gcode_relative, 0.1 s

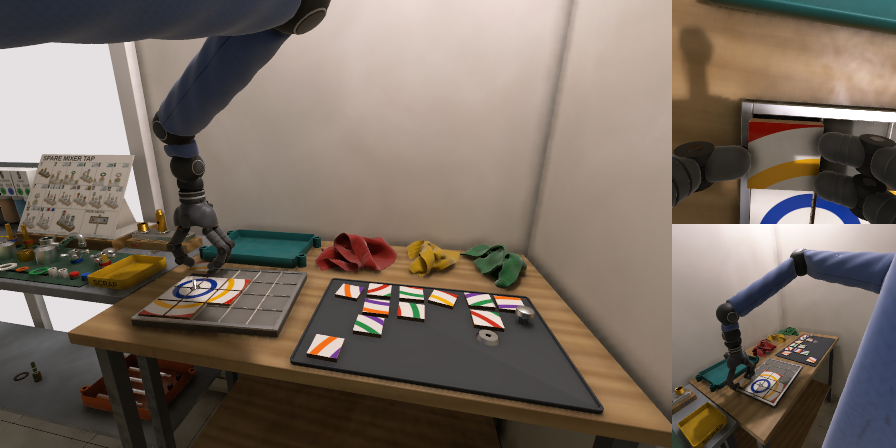R 658 158 40, 0 0 -100, 44 -90 0, 46, tips 0 -35 159, 15 33 160, -15 33 160. Base. Camera 225 -571 390, 79 54 -29, 56 -83 -1

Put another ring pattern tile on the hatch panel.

G91 G1 X0.2 Y-0.5 Z-2.9 A0.0 B0.0 C-0.3 S31.0
